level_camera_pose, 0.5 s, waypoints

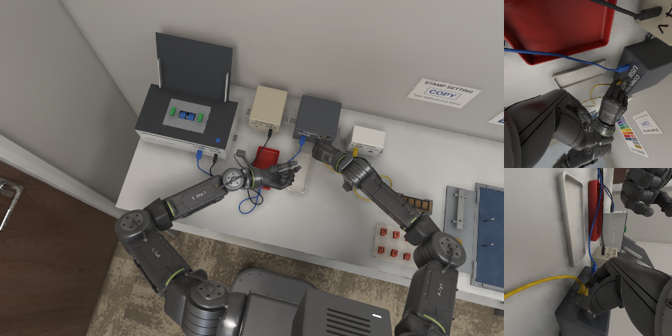R 239 1117 438, 14 67 73, -98 2 18, 3, tips 15 28 104, 14 49 105, 6 38 53, -8 36 47, -18 35 42. L 139 1031 339, 88 -38 28, -42 -90 11, 13, tips 13 -22 105, 13 -57 105, 5 -36 62, -8 -34 56, -18 -33 50. Base. Camera 1159, 1 95 31, 100 -1 0
R560779360514567573402502518003t500500500i500500500m500500500r500500500l500500500 L535758335588462528458410511013t500500500i500500500m500500500r500500500l500500500 B500500500

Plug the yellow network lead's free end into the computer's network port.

R560780359514567573402502518000t499525489i504474487 Ll501500501
